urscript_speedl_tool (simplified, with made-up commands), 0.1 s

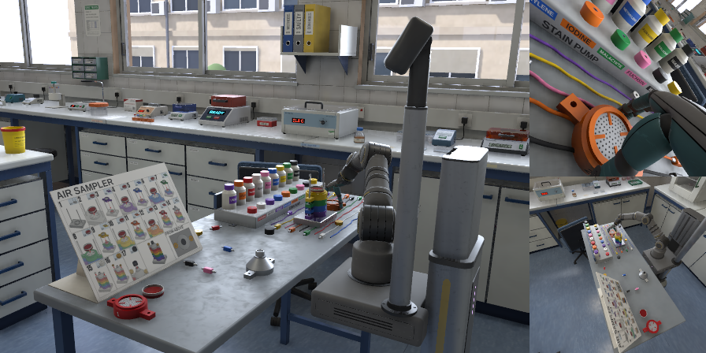R 284 585 1958, 0 100 0, -58 0 81, 81, tips 13 -11 103, 18 89 104, 3 90 105. Base. Camera 606, 0 24 97, 100 -1 0

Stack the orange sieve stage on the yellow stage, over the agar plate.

speedl(in_tool([0.000, 0.000, 0.000, 0.00, 0.00, 0.00]), a=5)
rq_move(5)
set_thumb([-0.001, 0.093, 0.021])
set_index([-0.003, -0.034, 0.008])
set_middle([-0.001, -0.044, 0.001])
set_base([0.000, 0.000, 0.00])
